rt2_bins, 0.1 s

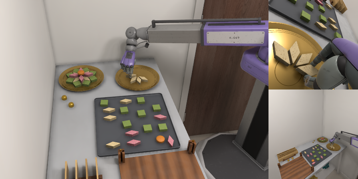R 577 -468 852, 0 0 -100, 67 74 0, 4, tips 15 29 122, 16 64 122, 7 33 70, -8 29 64, -17 31 57. Camera 1209 662 1753, -40 -68 -61, -87 49 2

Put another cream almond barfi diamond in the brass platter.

0 128 128 126 128 128 128 255 128 128 128 128 128 128 128 128 128 128 128 128 128 128 128
